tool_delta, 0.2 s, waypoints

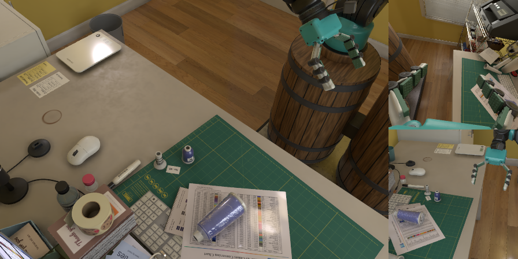R 367 529 580, 49 61 -62, -77 -2 -64, 116. Camera 834, 0 78 62, 100 0 0

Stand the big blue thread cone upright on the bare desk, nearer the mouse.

R500500500500500500474
